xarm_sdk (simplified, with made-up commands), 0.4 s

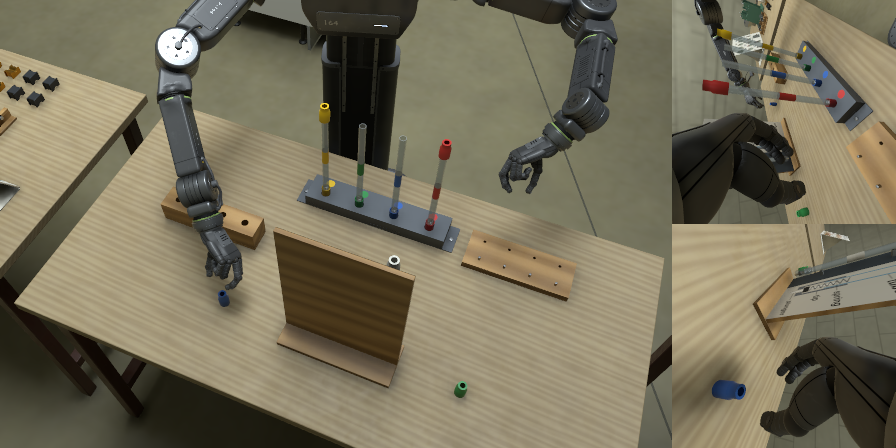R 697 -250 99, 48 -24 -84, 44 90 -1, 41, tips 12 12 104, 20 66 105, 5 66 105, -8 33 55, -18 32 49. L 495 372 233, 54 -2 -84, 4 100 0, 28, tips 13 -19 105, 20 -60 105, 5 -60 106, -8 -34 56, -18 -33 50. Base. Camera 1362 63 1287, -57 -5 -82, -9 100 0
right.set_servo_cartesian([696.6, -249.8, 99.3, -179.4, 32.7, 154.3])
right.set_gripper_position(435)
right.move_thumb(12.1, 12.3, 104.4)
right.move_index(19.6, 66.4, 105.1)
right.move_middle(4.8, 66.0, 105.0)
right.move_ring(-8.5, 33.4, 55.3)
right.move_little(-18.0, 32.3, 49.5)
left.set_servo_cartesian([494.7, 372.2, 232.5, -179.8, 33.0, 177.9])
left.set_gripper_position(299)
left.move_thumb(13.1, -18.6, 104.9)
left.move_index(19.7, -59.6, 105.5)
left.move_middle(5.0, -59.6, 105.6)
left.move_ring(-8.3, -34.0, 55.5)
left.move_little(-18.3, -33.1, 50.1)
base.move(0.0, 0.0, 0.0)

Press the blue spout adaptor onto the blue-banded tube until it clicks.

right.set_servo_cartesian([700.7, -255.0, 59.1, -179.6, 33.2, 147.6])
right.set_gripper_position(440)
right.move_thumb(12.2, 12.4, 104.4)
right.move_ring(-8.5, 33.4, 55.9)
right.move_little(-17.5, 32.3, 49.0)
left.set_servo_cartesian([494.7, 372.4, 232.4, -179.8, 33.0, 177.9])
left.set_gripper_position(294)
left.move_thumb(13.2, -18.6, 104.9)
left.move_index(20.2, -59.7, 105.5)
left.move_ring(-8.4, -33.6, 55.2)
left.move_little(-18.1, -32.4, 49.3)
base.move(0.1, 0.0, 0.0)
